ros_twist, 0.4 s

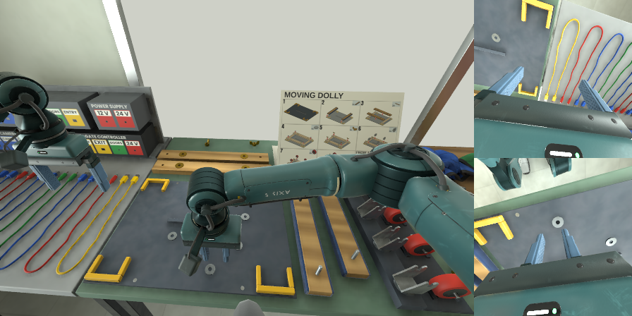R 339 63 39, 1 0 -100, 1 100 0, 34. L 422 382 164, 0 0 -100, 0 100 0, 110. Base. Camera 116 5 481, 80 4 -60, 5 -100 0

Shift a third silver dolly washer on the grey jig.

right_twist: {linear: {x: -0.027, y: 0.027, z: -0.025}, angular: {x: 0.00, y: 0.00, z: 0.00}}
right_gripper: {position: 0.034}
left_twist: {linear: {x: 0.000, y: 0.000, z: 0.000}, angular: {x: 0.00, y: 0.00, z: 0.00}}
left_gripper: {position: 0.110}
cmd_vel: {linear: {x: 0.000, y: 0.000}, angular: {z: 0.000}}
